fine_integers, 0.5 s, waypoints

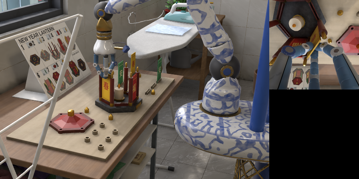R 518 -5 157, -3 -2 -100, 66 75 -3, 1, tips 0 -10 147, 6 4 146, -6 4 146. Base. Camera 187 1442 671, 14 -92 -36, -99 -16 3
51779,-504,15701,-11025,-29201,377,128,0,-1039,14666,625,442,14639,-649,446,14624,0,0,0

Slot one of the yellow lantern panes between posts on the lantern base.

51826,-361,14439,-11026,-29203,377,0,0,-254,14259,-104,-110,14183,86,-110,14171,6,-3,0
